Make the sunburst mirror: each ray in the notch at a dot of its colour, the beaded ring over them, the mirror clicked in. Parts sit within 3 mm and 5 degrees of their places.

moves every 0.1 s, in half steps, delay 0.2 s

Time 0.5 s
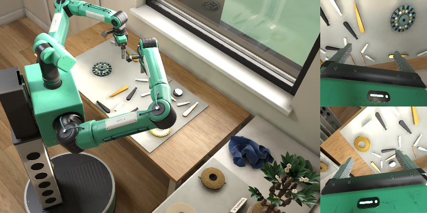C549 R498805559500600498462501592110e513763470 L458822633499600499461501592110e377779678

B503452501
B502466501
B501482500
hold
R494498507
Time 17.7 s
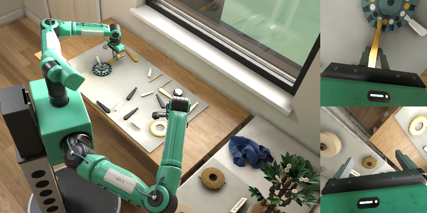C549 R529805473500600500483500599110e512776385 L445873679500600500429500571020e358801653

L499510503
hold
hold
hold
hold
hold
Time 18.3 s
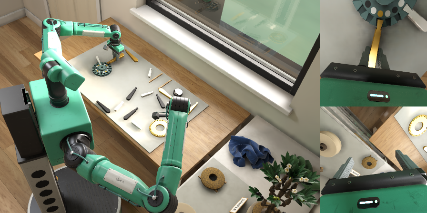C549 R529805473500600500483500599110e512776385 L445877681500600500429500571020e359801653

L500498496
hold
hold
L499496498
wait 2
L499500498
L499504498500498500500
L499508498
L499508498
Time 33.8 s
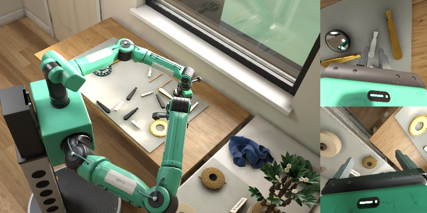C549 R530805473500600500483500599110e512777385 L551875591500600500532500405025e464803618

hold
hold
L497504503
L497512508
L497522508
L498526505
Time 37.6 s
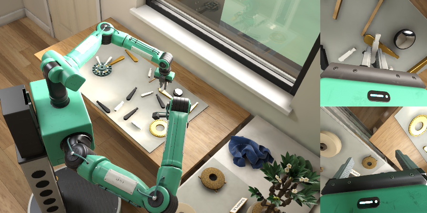C549 R529805473500600500483500599110e512777385 L517870618501600500598499480015e426795647

L389498577498406501500e392502532
L391498576501408502500e390496524
L391498576501406502500e390504517
L390500574498406501500e391512510
L393498575500406500500e392506503
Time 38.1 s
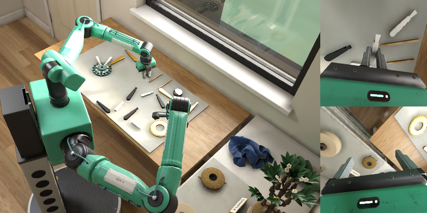C549 R529805473500600500483500599110e512776385 L492870636501600500586499552015e402795655

L393500575500408500500
L394498572500408500500
L394500572498410501500
L400506570500414500500
L420518557500430500500
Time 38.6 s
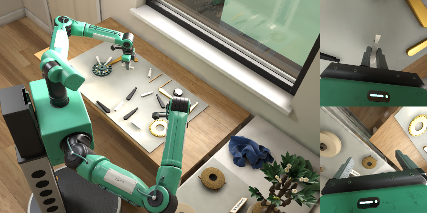C549 R529805473500600500483500599110e512776385 L461870658500600500510500600015e367799655

L440530542501448502500
L464532522501470502500
L482524510500486500500
L494510501500496500500
L499502498
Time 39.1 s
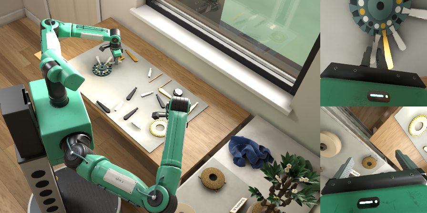C549 R529805473500600500483500599110e512776385 L445876670500600500463500593015e356802652

hold
hold
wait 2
L501496497
L500496496
L500496496
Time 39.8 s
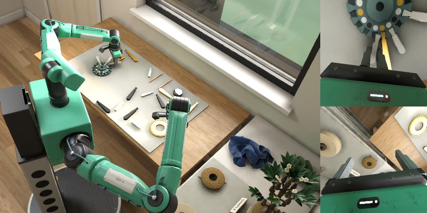C549 R529805473500600500483500599110e512776385 L445877670499600500461500592015e356802652

hold
hold
L499500498500498500500
L500504496500494500500
L500508496
L498510496
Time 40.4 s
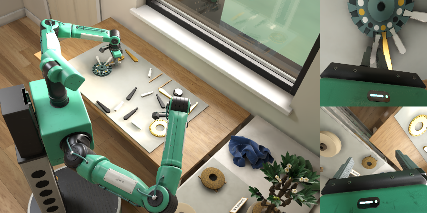C549 R529805473500600500483500599110e512776385 L445878670499600500459500591015e357802652

L499510498
L499510498
L499510498
L499512498
L499510498
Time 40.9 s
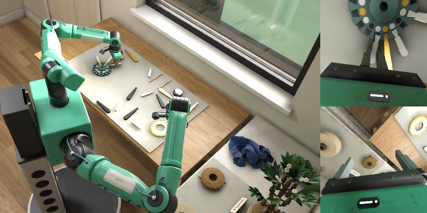C549 R529805473500600500483500599110e512776385 L445880669499600500459500591015e357802653

L499498498
hold
hold
hold
hold
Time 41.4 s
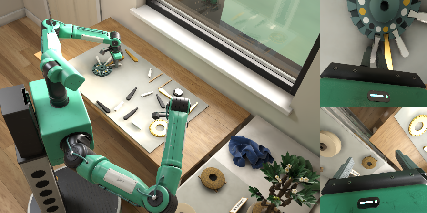C549 R529805473500600500483500599110e512776385 L445881669500600500459500591015e357802653

hold
L497490499
L497482499
L499478498
L499478498
L499486498
hold
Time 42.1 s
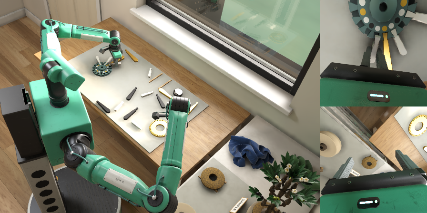C549 R529805473500600500483500599110e512776385 L445877669499600500459500591015e356802652

hold
L499500498504500494500
L498500496506500489500
L498500496504500485500
L498502496504500485500
L498504496505502487500
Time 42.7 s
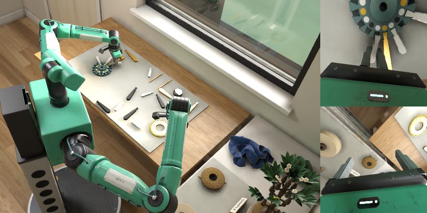C549 R529805473500600500483500599110e512776385 L445877669504600502459500591015e353802651

L498502496506502489500
L498500496503500492500
L499498498
hold
hold
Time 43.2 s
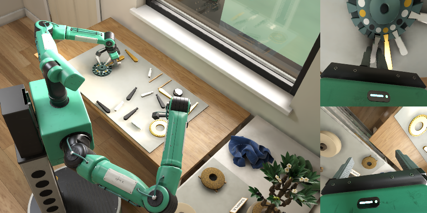C549 R529805473500600500483500599110e512776385 L445878669514599506459501591015e348803650

hold
L499500498502502499500
L501504497
L501508497
L499508498
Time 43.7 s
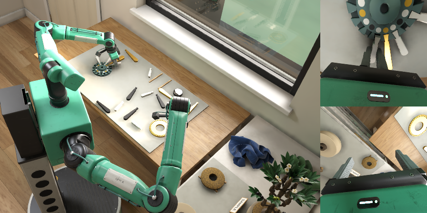C549 R529805473500600500483500599110e512776385 L445879669515599506460500592015e348803650

L497508499
L497508499
L499508498
L499506498
hold
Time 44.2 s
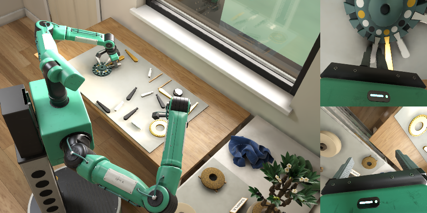C549 R529805473500600500483500599110e512776385 L445881669514599506460500592015e349803650

L499498498
hold
hold
hold
hold
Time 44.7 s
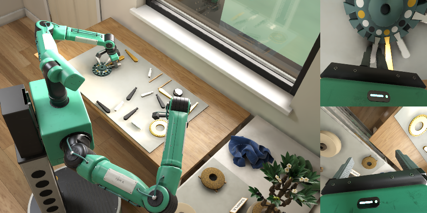C549 R529805473500600500483500599110e512776385 L445881669514599506460500592015e349803650

hold
L499498498500500500513
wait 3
L499496498
L499494498
L499486498
L499474498
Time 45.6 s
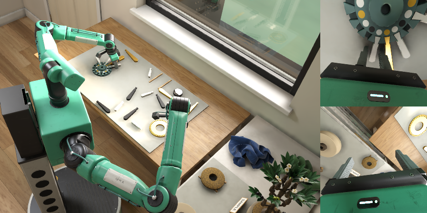C549 R529805473500600500483500599110e512776385 L445881669514599506460500592028e349803650

L500462500501504502500
L505450507502512504500
L516448517502526504500
L526462530505544507500
L535480541507560510500
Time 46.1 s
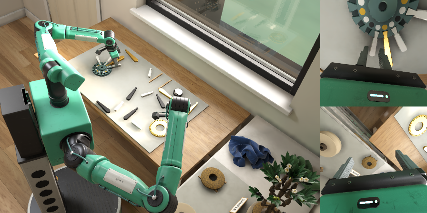C549 R529805473500600500483500599110e512776385 L446874670514599506464499593028e349803650

L543492549505570511500
L547496552503576512500
L547496552505578511500
L547496552505578511500e583490514
L546498550502576510500e585488511
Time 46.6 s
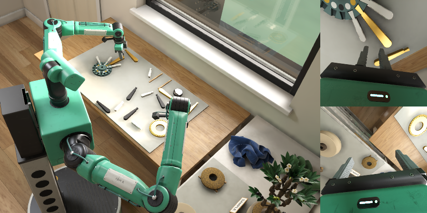C549 R529805473500600500483500599110e512776385 L457869682507600502524496597028e367801655

L541504545501570508500e580492509
L534516538501558506500
L522524525500540504500
L510524513501522502500
L502516506
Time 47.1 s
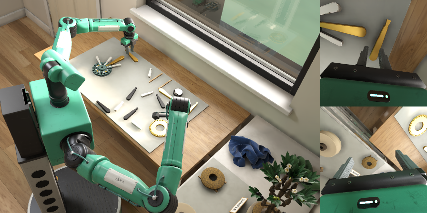C549 R529805473500600500483500599110e512776385 L468872694501600500575500566028e385800656

L498506501502502499500
hold
hold
hold
L499504498500500500503
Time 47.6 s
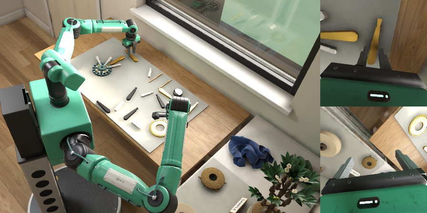C549 R529805473500600500483500599110e512776385 L469875695500600500579500561028e386801656

L499514498
L500522500
L500524500
L499520498
L498514496
hold
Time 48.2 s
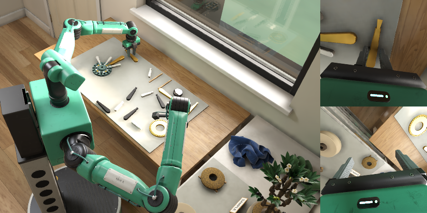C549 R529805473500600500483500599110e512776385 L469880695500600500579500561031e387803656

L499500498
hold
hold
L499496498500500500484
hold
hold
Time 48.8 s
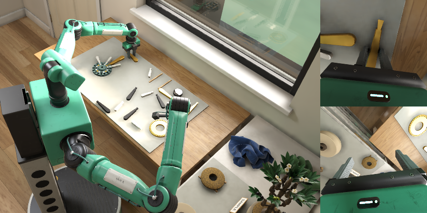C549 R529805473500600500483500599110e512776385 L469882695500600500579500561031e387803656

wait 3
L499496498500500500490
L499494498
L499488498
L498476496
L498464494
L493452483
